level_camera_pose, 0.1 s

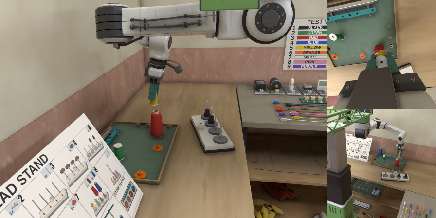R -58 366 1049, -19 98 4, 18 0 98, 31. Base. Camera 548, -2 38 93, 100 4 0
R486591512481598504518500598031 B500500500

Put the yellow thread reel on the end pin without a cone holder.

R499590507481598503518500598000
